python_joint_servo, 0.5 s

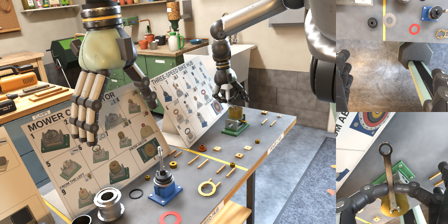R joints 106 30 -129 73 -70 28 -105, 601 -295 101, -13 2 -99, -56 -82 6, 5, tips 0 -13 129, 23 79 144, 0 9 131, -23 77 145. L joints 2 137 11 121 -71 45 -138, 386 398 360, -1 0 -100, 0 -100 0, 126, tips 0 76 145, 23 -74 147, 0 -74 147, -23 -74 147. Torso joints 802. Base. Camera 23 641 535, 66 -65 -39, -73 -68 -11
right.servo_j([1.857, 0.528, -2.253, 1.266, -1.215, 0.490, -1.835])
right.gripper.move(0.005)
right.move_thumb(0.000, -0.013, 0.129)
right.move_index(0.023, 0.079, 0.144)
right.move_middle(0.000, 0.009, 0.131)
right.move_ring(-0.023, 0.077, 0.145)
left.servo_j([0.034, 2.383, 0.186, 2.111, -1.241, 0.781, -2.404])
left.gripper.move(0.126)
left.move_thumb(0.000, 0.076, 0.145)
left.move_index(0.023, -0.074, 0.147)
left.move_middle(0.000, -0.074, 0.147)
left.move_ring(-0.023, -0.074, 0.147)
torso.move(0.802)
base.move(0.000, 0.000, 0.000)

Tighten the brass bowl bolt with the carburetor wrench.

right.servo_j([1.843, 0.664, -2.164, 1.369, -1.237, 0.409, -1.501])
right.gripper.move(0.000)
right.move_thumb(0.000, -0.009, 0.127)
right.move_index(0.023, 0.079, 0.145)
right.move_middle(0.000, 0.002, 0.127)
right.move_ring(-0.023, 0.078, 0.145)
left.servo_j([0.035, 2.383, 0.186, 2.112, -1.242, 0.781, -2.404])
